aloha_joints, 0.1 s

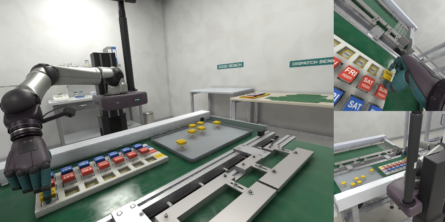R joints 73 86 73 64 -68 40 -17, 609 -385 38, 0 0 -100, 100 1 0, 19, tips 15 24 124, 15 71 125, 7 45 63, -10 43 56, -22 42 51. Torso joints 751. Base. Camera 1067 -345 286, -80 56 -21, 59 81 -8
[1.281, 1.507, 1.275, 1.121, -1.194, 0.704, -0.303, 0.19, 0.015, 0.024, 0.124, 0.015, 0.071, 0.125, 0.007, 0.045, 0.063, -0.010, 0.043, 0.056, -0.022, 0.042, 0.051, 0.751, 0.000, 0.000, 0.000]

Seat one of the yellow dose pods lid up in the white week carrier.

[1.284, 1.495, 1.278, 1.126, -1.187, 0.711, -0.301, 0.24, 0.015, 0.020, 0.124, 0.015, 0.071, 0.125, 0.007, 0.045, 0.062, -0.011, 0.044, 0.055, -0.021, 0.041, 0.051, 0.751, 0.000, 0.000, 0.000]
